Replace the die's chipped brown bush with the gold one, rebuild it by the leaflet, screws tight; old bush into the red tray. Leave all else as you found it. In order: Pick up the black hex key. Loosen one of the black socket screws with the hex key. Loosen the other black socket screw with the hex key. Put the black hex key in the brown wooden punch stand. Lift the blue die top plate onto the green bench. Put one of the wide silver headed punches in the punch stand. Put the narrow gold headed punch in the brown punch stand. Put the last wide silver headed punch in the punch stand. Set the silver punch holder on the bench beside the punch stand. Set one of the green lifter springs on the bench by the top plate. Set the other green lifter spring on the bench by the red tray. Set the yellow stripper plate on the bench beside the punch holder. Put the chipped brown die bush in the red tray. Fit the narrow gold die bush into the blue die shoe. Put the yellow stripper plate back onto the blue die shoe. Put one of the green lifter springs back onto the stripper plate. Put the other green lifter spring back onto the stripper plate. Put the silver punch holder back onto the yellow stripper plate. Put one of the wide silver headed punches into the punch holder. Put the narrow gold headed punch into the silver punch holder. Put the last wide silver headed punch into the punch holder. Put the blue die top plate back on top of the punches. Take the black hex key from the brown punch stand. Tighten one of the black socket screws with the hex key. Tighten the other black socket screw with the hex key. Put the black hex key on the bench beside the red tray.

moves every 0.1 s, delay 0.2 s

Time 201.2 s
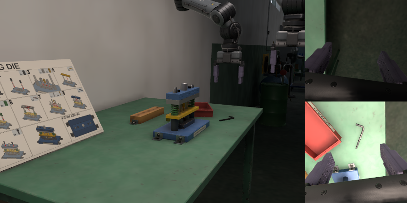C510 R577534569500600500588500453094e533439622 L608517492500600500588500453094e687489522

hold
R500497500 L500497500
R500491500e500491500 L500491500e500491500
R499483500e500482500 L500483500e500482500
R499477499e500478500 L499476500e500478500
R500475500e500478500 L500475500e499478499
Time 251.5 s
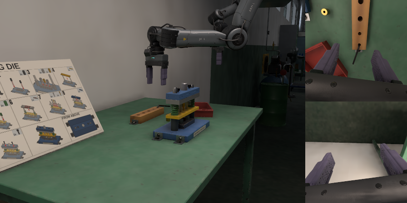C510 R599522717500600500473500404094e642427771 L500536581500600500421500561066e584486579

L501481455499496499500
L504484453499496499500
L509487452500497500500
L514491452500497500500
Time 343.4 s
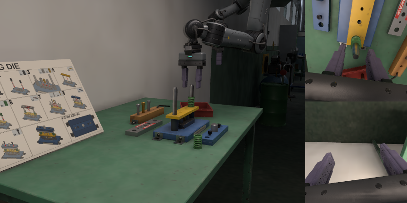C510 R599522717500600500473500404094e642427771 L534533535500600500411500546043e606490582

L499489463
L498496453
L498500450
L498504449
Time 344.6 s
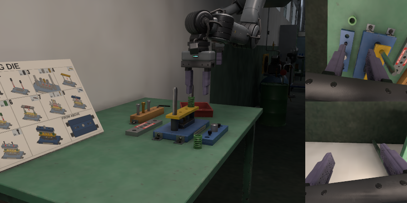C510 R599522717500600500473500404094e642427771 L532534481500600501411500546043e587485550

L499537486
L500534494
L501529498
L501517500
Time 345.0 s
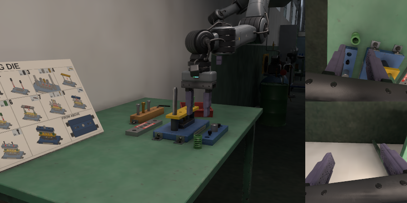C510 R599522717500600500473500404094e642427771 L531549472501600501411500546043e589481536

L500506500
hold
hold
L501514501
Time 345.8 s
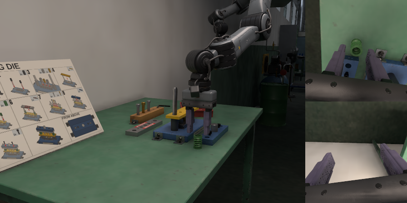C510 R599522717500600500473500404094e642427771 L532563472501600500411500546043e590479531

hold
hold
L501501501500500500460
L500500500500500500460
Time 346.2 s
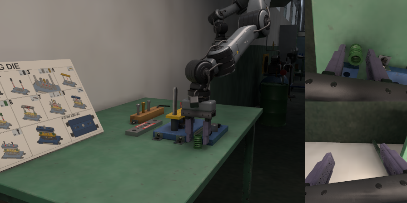C510 R599522717500600500473500404094e642427771 L531569471500600500411500546043e588476528

L500500500500500500460
hold
hold
L500500500500500500468
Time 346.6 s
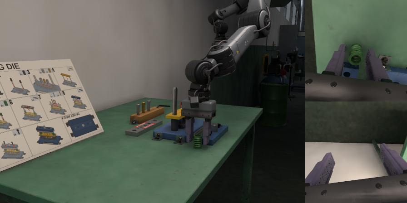C510 R599522717500600500473500404094e642427771 L531569472500600500411500546039e588476528

hold
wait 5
L500486500e505506509
L499471501
L498460503
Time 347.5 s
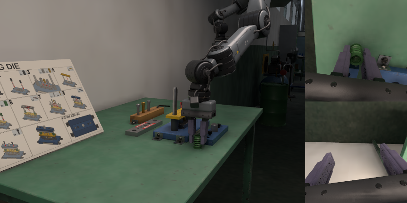C510 R599522717500600500473500404094e642427771 L531569472500600500411500546026e588476528

L497453504
L496451507
L495452510
L492455515
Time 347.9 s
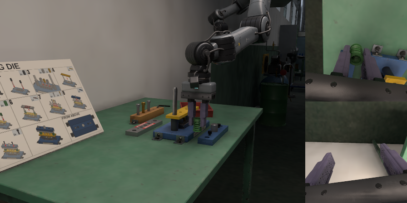C510 R599522717500600500473500404094e642427771 L531553473500600499411500546026e591481535

L489458519
L486465525
L483472530
L480480535
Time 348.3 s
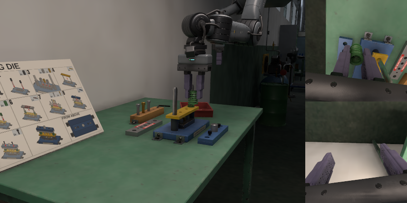C510 R599522717500600500473500404094e642427771 L528533479500600500411500546026e585483544

L479487536500500500500
L482494532
L487498525
L493500514
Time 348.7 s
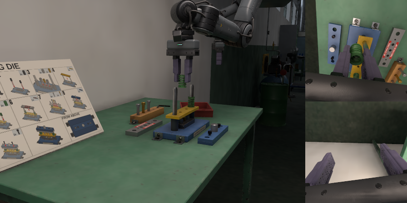C510 R599522717500600500473500404094e642427771 L519524493500600499411500546026e580483554

L497500504
hold
hold
L500508499
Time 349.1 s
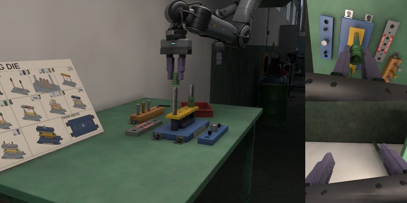C510 R599522717500600500473500404094e642427771 L516523500500600500411500546026e580484557

L500516499
L500522499
L499526499
L500534500
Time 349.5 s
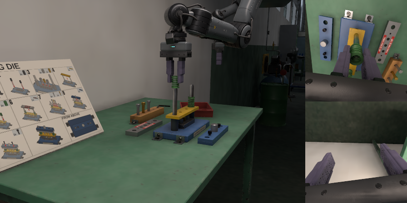C510 R599522717500600500473500404094e642427771 L516527500500600500411500546026e581484556

L500539500
L500537499
L500530500
L500516500
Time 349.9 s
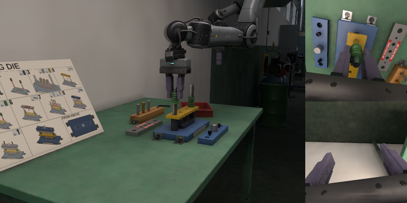C510 R599522717500600500473500404094e642427771 L515541500501600500411501546026e586485551

L500505500
L500501500
hold
L500501500500500500517
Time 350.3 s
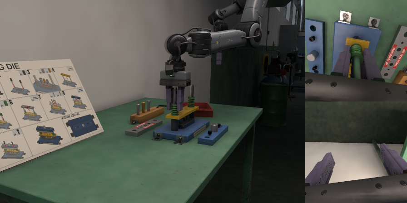C510 R599522717500600500473500404094e642427771 L515549500500600500411500546026e588485548

hold
hold
hold
hold
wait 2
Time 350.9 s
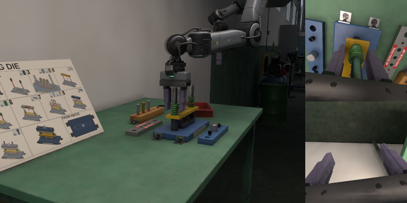C510 R599522717500600500473500404094e642427771 L515550500500600500411500546043e588485548

hold
L500486500
L500471500
L499462500
L500459501
L500462501e490499513
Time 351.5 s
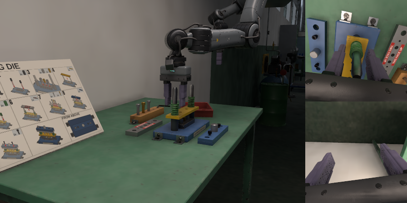C510 R599522717500600500473500404094e642427771 L515543499500600500411500546043e587485550

L497468503500500500523
L489481511
L479495520
L470504528
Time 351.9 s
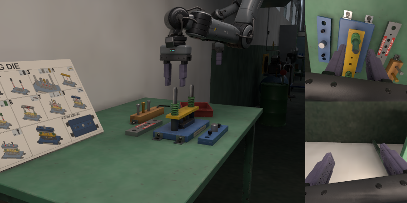C510 R599522717500600500473500404094e642427771 L515527500499600500411500546043e582484556

L465509533
L465516533
L469523530
L475531524
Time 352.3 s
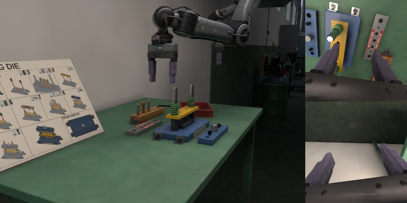C510 R599522717500600500473500404094e642427771 L503527511500600500411500546066e578483556

L480537518
L487544512
L491547508
L496541504
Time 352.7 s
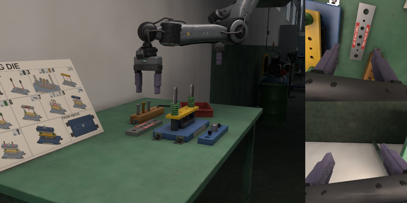C510 R599522717500600500473500404094e642427771 L491540522500600499411501546066e574480553

L499531501
L500518499
L500506499
hold
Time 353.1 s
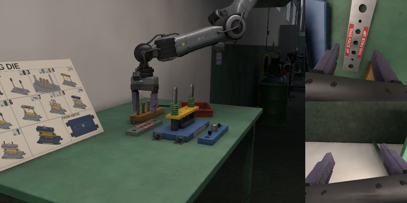C510 R599522717500600500473500404094e642427771 L489558525500600500411500546066e571477548

hold
L501515501
L501528501
L501531500
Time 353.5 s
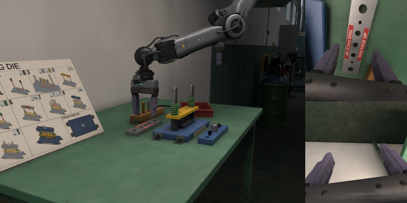C510 R599522717500600500473500404094e642427771 L489559525500600500411500546066e571477548

L499526500
L499516500
hold
hold
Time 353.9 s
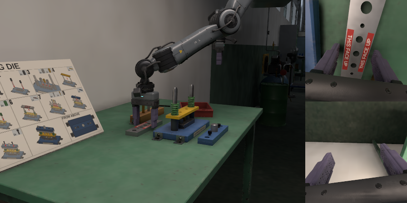C510 R599522717500600500473500404094e642427771 L489572525500600500411500546066e564472546

L501500500500499500460
L500500500500499500460
L500500500500500500460
hold
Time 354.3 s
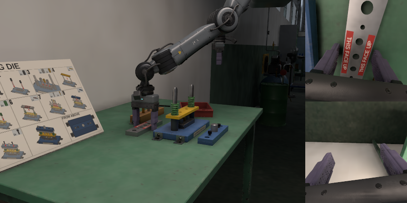C510 R599522717500600500473500404094e642427771 L489573525500600500411500546066e563472546

hold
L500500500500500500460
L500500500500500500490
L500500500500500500490
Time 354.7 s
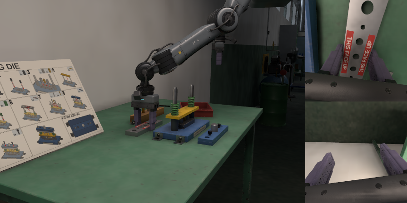C510 R599522717500600500473500404094e642427771 L489573525500600500411500546050e563472546

L500500500500500500490
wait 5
L500486500e512510503
L500470500e522516505
L499455498e524516506
L499444497e520514508
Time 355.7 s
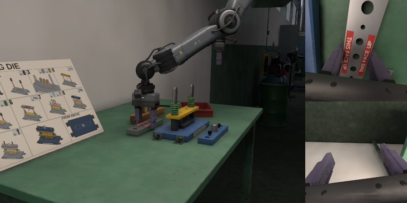C510 R600522717500600500473500404094e642427771 L490570525500600500411500546050e565473547

L503442497e516512512
L508445496e512510515
L513449495e510509518
L517452494e509508520
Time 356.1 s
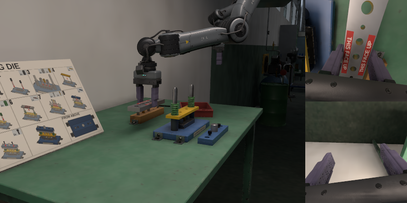C510 R600522717500600500473500404094e642427771 L492548525500600500411500546050e575480551

L523457493e510508521
L529463492e511507521
L534470491e512507521
L536477491e513507521
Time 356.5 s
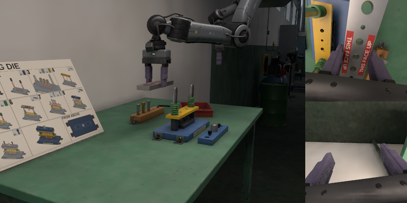C510 R599522717500600500473500404094e642427771 L501530523500600500411500546050e580484560

L540486491e516507520
L540493490e517505518
L530502492e515504511
L515509495e511503504
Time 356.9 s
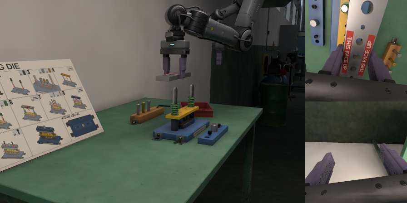C510 R600522717500600500473500404094e642427771 L518524520500600500411500546050e586487569

L505506498e505501501
Le501500500
hold
hold
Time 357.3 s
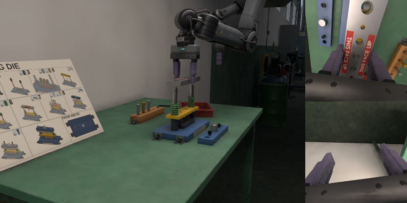C510 R600522717500600500473500404094e642427771 L525528518500600500411500546050e592489572

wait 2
L498496499
L498495498
hold
L499496499
